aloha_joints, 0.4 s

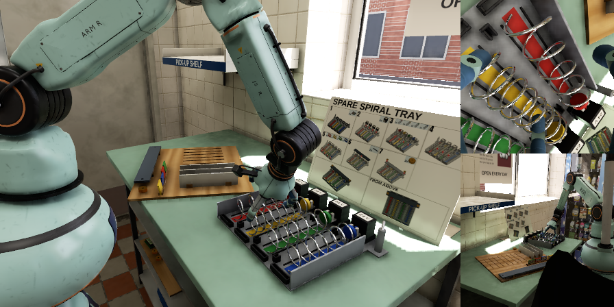R joints 34 46 103 49 50 -96, 446 -151 72, 18 54 -82, 90 25 36, 109, tips 0 -60 147, 60 35 147, -49 30 148. Torso joints 313. Base. Camera 8 -653 451, 52 78 -35, 83 -56 0
[0.602, 0.810, 1.796, 0.863, 0.876, -1.675, 0.77, 0.000, -0.060, 0.147, 0.060, 0.035, 0.147, -0.049, 0.030, 0.148, 0.313, 0.000, 0.000, 0.000]

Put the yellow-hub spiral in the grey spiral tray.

[0.607, 0.817, 1.790, 0.869, 0.890, -1.681, 0.76, 0.000, -0.064, 0.148, 0.061, 0.035, 0.147, -0.054, 0.033, 0.148, 0.313, 0.000, 0.000, 0.000]
